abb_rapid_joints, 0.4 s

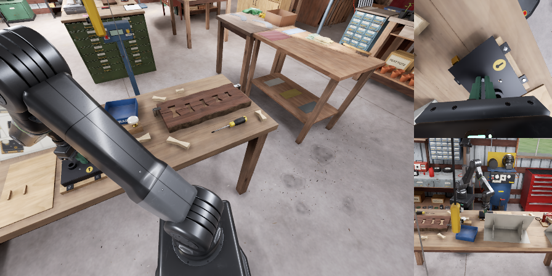R joints -60 47 78 0 54 161, 395 439 57, 0 -1 -100, -98 20 -1, 8. Torso joints 483. Base. Camera -91 -7 663, 66 -9 -74, -13 -99 0
MoveAbsJ [-59.6,47.4,78.2,-0.5,54.5,161.2], vmax, fine, tool0;
g_MoveTo 7.8;
Set_torso [483.0];
Set_base [0.0,0.0,0.0];

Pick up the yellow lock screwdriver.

MoveAbsJ [-59.5,47.4,78.0,-0.3,54.7,163.8], vmax, fine, tool0;
g_MoveTo 22.8;
Set_base [0.1,-0.2,0.0];
